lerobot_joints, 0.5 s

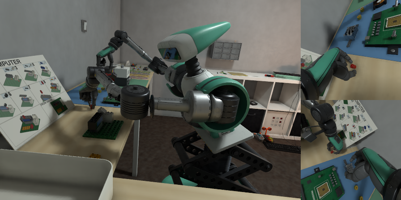R joints 124 74 -65 104 97 -86 8, 561 -306 188, -1 0 -100, 91 42 -1, 25, tips 15 19 124, 15 74 125, 6 44 74, -10 40 66, -21 39 60. L joints 115 1 -82 67 82 -61 7, 620 -187 21, 0 0 -100, -50 86 1, 15, tips 15 -26 124, 15 -67 125, 6 -44 74, -10 -40 66, -22 -39 59. Torso joints 52. Base. Camera 464 778 379, -15 -94 -31, -99 14 6
{"right_j1.pos": 124.5, "right_j2.pos": 73.9, "right_j3.pos": -64.9, "right_j4.pos": 104.0, "right_j5.pos": 97.0, "right_j6.pos": -86.1, "right_j7.pos": 8.2, "right_grip.pos": 26, "right_thumb_x.pos": 15.0, "right_thumb_y.pos": 19.3, "right_thumb_z.pos": 124.0, "right_index_x.pos": 15.3, "right_index_y.pos": 74.0, "right_index_z.pos": 125.2, "right_middle_x.pos": 6.5, "right_middle_y.pos": 43.6, "right_middle_z.pos": 74.0, "right_ring_x.pos": -9.9, "right_ring_y.pos": 39.9, "right_ring_z.pos": 66.1, "right_little_x.pos": -21.5, "right_little_y.pos": 38.6, "right_little_z.pos": 60.0, "left_j1.pos": 114.8, "left_j2.pos": 0.5, "left_j3.pos": -81.9, "left_j4.pos": 66.6, "left_j5.pos": 82.5, "left_j6.pos": -60.9, "left_j7.pos": 7.0, "left_grip.pos": 15, "left_thumb_x.pos": 14.9, "left_thumb_y.pos": -25.7, "left_thumb_z.pos": 124.2, "left_index_x.pos": 15.3, "left_index_y.pos": -67.3, "left_index_z.pos": 125.3, "left_middle_x.pos": 6.0, "left_middle_y.pos": -43.6, "left_middle_z.pos": 74.3, "left_ring_x.pos": -9.8, "left_ring_y.pos": -40.5, "left_ring_z.pos": 66.2, "left_little_x.pos": -21.7, "left_little_y.pos": -39.2, "left_little_z.pos": 59.5, "t1.pos": 51.9, "forward.pos": 0.0, "left.pos": 0.0, "turn_left.pos": 0.0}

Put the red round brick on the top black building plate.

{"right_j1.pos": 124.5, "right_j2.pos": 73.9, "right_j3.pos": -64.9, "right_j4.pos": 104.0, "right_j5.pos": 97.0, "right_j6.pos": -86.1, "right_j7.pos": 8.2, "right_grip.pos": 25, "right_thumb_x.pos": 15.2, "right_thumb_y.pos": 19.4, "right_thumb_z.pos": 124.0, "right_index_x.pos": 15.4, "right_index_y.pos": 74.5, "right_index_z.pos": 125.1, "right_middle_x.pos": 6.5, "right_middle_y.pos": 43.5, "right_middle_z.pos": 73.3, "right_ring_x.pos": -9.9, "right_ring_y.pos": 40.1, "right_ring_z.pos": 65.7, "right_little_x.pos": -21.2, "right_little_y.pos": 38.6, "right_little_z.pos": 60.1, "left_j1.pos": 114.9, "left_j2.pos": 0.4, "left_j3.pos": -81.8, "left_j4.pos": 66.4, "left_j5.pos": 82.5, "left_j6.pos": -61.1, "left_j7.pos": 6.9, "left_grip.pos": 9, "left_thumb_x.pos": 14.9, "left_thumb_y.pos": -30.6, "left_thumb_z.pos": 124.2, "left_index_x.pos": 15.3, "left_index_y.pos": -63.3, "left_index_z.pos": 125.2, "left_middle_x.pos": 5.9, "left_middle_y.pos": -43.6, "left_middle_z.pos": 74.7, "left_ring_x.pos": -9.8, "left_ring_y.pos": -40.7, "left_ring_z.pos": 65.9, "left_little_x.pos": -21.3, "left_little_y.pos": -39.6, "left_little_z.pos": 59.7, "t1.pos": 51.8, "forward.pos": 0.0, "left.pos": 0.0, "turn_left.pos": 0.0}
